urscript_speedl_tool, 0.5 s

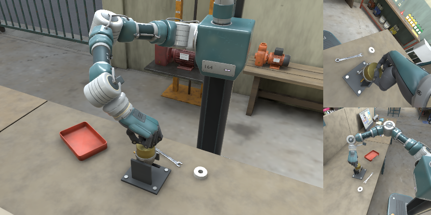R -42 551 607, 0 100 0, 100 0 -9, 0, tips 18 36 106, 18 58 109, 7 44 66, -9 41 58, -21 40 53. Camera 686, 1 56 83, 100 -1 0

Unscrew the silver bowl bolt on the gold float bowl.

speedl(in_tool([0.004, 0.006, 0.002, 0.01, 0.00, -1.99]), a=5)
rq_move(255)
set_thumb([0.000, 0.000, 0.000])
set_index([0.000, 0.000, 0.000])
set_middle([0.000, 0.002, -0.003])
set_ring([-0.002, 0.002, -0.001])
set_little([0.000, 0.000, 0.000])
